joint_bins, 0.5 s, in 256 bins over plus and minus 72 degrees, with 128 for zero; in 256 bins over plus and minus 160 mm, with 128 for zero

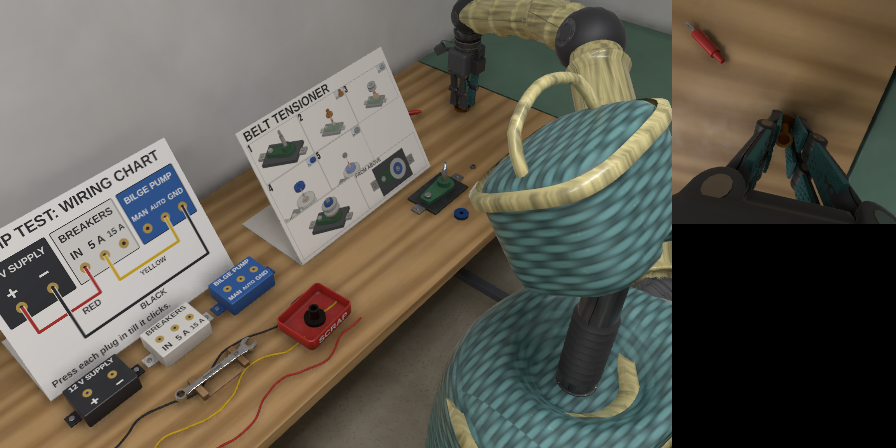R joints 119 39 9 50 -28 -67 -23, 865 -716 879, 0 1 -100, 5 -100 -1, 17. Torso joints 557. Base. Camera -140 439 1874, 59 -43 -69, -63 -78 -6

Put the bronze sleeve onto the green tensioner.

131 127 127 128 128 126 128 0 128 128 128 128
